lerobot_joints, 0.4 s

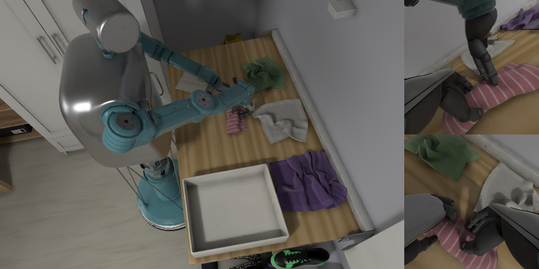R joints 62 -23 -82 12 67 -57 45, 468 92 812, -53 21 -82, 84 -3 -55, 34, tips 15 22 125, 21 71 126, 4 71 125. L joints 20 34 -49 98 13 -50 56, 449 155 805, 1 -21 -98, -100 3 -1, 40, tips 15 -19 124, 21 -73 126, 4 -76 125. Torso joints 391. Base. Camera 257 -713 1915, 1 55 -84, 98 -18 -11
{"right_j1.pos": 62.0, "right_j2.pos": -23.3, "right_j3.pos": -81.9, "right_j4.pos": 11.6, "right_j5.pos": 66.9, "right_j6.pos": -56.9, "right_j7.pos": 45.1, "right_grip.pos": 36, "right_thumb_x.pos": 15.1, "right_thumb_y.pos": 22.1, "right_thumb_z.pos": 124.6, "right_index_x.pos": 21.2, "right_index_y.pos": 71.5, "right_index_z.pos": 125.6, "right_middle_x.pos": 3.9, "right_middle_y.pos": 71.0, "right_middle_z.pos": 125.3, "left_j1.pos": 20.2, "left_j2.pos": 34.4, "left_j3.pos": -48.8, "left_j4.pos": 97.9, "left_j5.pos": 12.5, "left_j6.pos": -49.7, "left_j7.pos": 55.8, "left_grip.pos": 42, "left_thumb_x.pos": 15.1, "left_thumb_y.pos": -19.4, "left_thumb_z.pos": 124.5, "left_index_x.pos": 21.3, "left_index_y.pos": -72.8, "left_index_z.pos": 125.6, "left_middle_x.pos": 4.1, "left_middle_y.pos": -76.4, "left_middle_z.pos": 125.1, "t1.pos": 391.1, "forward.pos": 0.0, "left.pos": 0.0, "turn_left.pos": 0.0}

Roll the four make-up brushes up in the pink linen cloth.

{"right_j1.pos": 61.8, "right_j2.pos": -23.4, "right_j3.pos": -81.9, "right_j4.pos": 11.4, "right_j5.pos": 66.8, "right_j6.pos": -56.7, "right_j7.pos": 45.0, "right_grip.pos": 36, "right_thumb_x.pos": 15.3, "right_thumb_y.pos": 22.6, "right_thumb_z.pos": 124.6, "right_index_x.pos": 21.2, "right_index_y.pos": 71.0, "right_index_z.pos": 125.6, "right_middle_x.pos": 3.9, "right_middle_y.pos": 71.1, "right_middle_z.pos": 125.2, "left_j1.pos": 20.2, "left_j2.pos": 34.1, "left_j3.pos": -49.0, "left_j4.pos": 97.5, "left_j5.pos": 12.2, "left_j6.pos": -50.0, "left_j7.pos": 55.7, "left_grip.pos": 26, "left_thumb_x.pos": 16.0, "left_thumb_y.pos": -27.0, "left_thumb_z.pos": 123.4, "left_index_x.pos": 21.2, "left_index_y.pos": -68.6, "left_index_z.pos": 124.7, "left_middle_x.pos": 4.1, "left_middle_y.pos": -72.8, "left_middle_z.pos": 124.4, "t1.pos": 391.0, "forward.pos": 0.0, "left.pos": 0.0, "turn_left.pos": 0.0}
